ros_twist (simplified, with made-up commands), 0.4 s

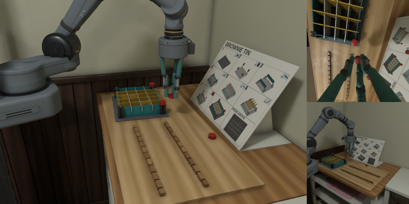R 517 -185 121, 0 0 -100, 84 54 0, 24. Base. Camera -9 -873 470, 50 77 -41, 84 -54 0

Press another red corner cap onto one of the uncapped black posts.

twist: {linear: {x: -0.157, y: 0.112, z: 0.025}, angular: {x: -0.01, y: 0.01, z: 0.10}}
gripper: {position: 0.015}
cmd_vel: {linear: {x: 0.000, y: 0.000}, angular: {z: 0.000}}
